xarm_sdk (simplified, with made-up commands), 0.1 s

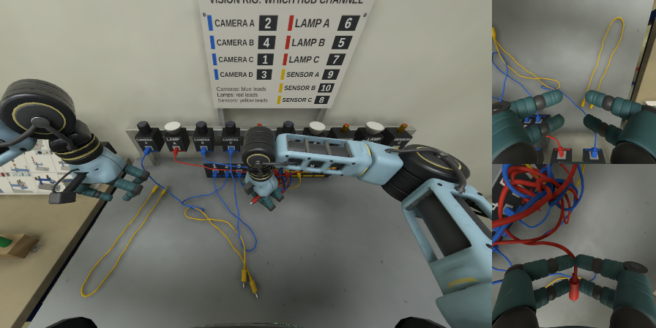R 408 -50 135, 11 -11 -99, -75 -66 -1, 0, tips 19 -6 108, 19 8 108, -19 12 108, -19 -11 108. L 350 291 235, 0 -1 -100, 0 100 -1, 25, tips 19 21 109, 19 -21 109, -19 -20 109, -19 20 109. Base. Head 0 47. Camera 133 1 574, 68 0 -73, 0 -100 0
right.set_servo_cartesian([407.9, -49.5, 134.8, -179.5, -8.8, -48.7])
right.set_gripper_position(0)
right.move_thumb(18.6, -5.9, 108.2)
right.move_index(18.6, 8.2, 108.3)
right.move_middle(-18.6, 11.7, 108.1)
right.move_ring(-18.6, -11.2, 107.6)
left.set_servo_cartesian([350.0, 291.1, 235.2, -179.7, -0.2, 180.0])
left.set_gripper_position(194)
left.move_thumb(18.6, 20.6, 109.3)
left.move_index(18.6, -21.1, 109.2)
left.move_middle(-18.6, -20.5, 108.9)
left.move_ring(-18.6, 20.3, 109.1)
base.move(0.0, 0.0, 0.0)
head.move(0.0, 46.7)

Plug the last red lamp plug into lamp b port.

right.set_servo_cartesian([409.3, -60.1, 162.2, -180.0, -4.6, -73.2])
right.move_thumb(18.6, 6.1, 97.0)
right.move_index(18.6, -9.7, 92.3)
right.move_middle(-18.6, -6.1, 92.3)
right.move_ring(-18.6, 5.5, 92.2)
left.set_servo_cartesian([349.8, 291.2, 235.3, -179.7, -0.2, 180.0])
left.set_gripper_position(199)
left.move_thumb(18.6, 20.5, 109.3)
left.move_index(18.6, -21.5, 109.5)
left.move_middle(-18.6, -20.2, 108.7)
left.move_ring(-18.6, 19.9, 108.9)
base.move(0.0, -0.1, 0.0)
